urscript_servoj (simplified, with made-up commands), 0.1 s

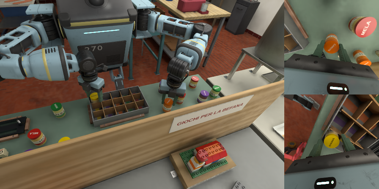R joints 117 33 -98 128 -92 83 -40, 354 -103 63, 1 -1 -100, 70 71 0, 61. L joints 114 47 -94 104 89 -85 26, 498 236 63, 0 -1 -100, 50 87 -1, 44. Torso joints 433. Base. Camera 917 -95 631, -64 28 -72, 35 94 6
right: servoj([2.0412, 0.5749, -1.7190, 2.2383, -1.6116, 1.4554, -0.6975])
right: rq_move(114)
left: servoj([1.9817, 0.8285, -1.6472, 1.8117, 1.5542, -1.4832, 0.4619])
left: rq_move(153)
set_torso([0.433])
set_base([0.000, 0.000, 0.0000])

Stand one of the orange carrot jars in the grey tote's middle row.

right: servoj([2.0654, 0.5783, -1.7052, 2.2435, -1.5813, 1.4632, -0.6984])
left: servoj([2.0077, 0.8278, -1.6266, 1.8152, 1.5802, -1.5175, 0.4561])
left: rq_move(175)
set_base([0.000, 0.000, -0.0001])
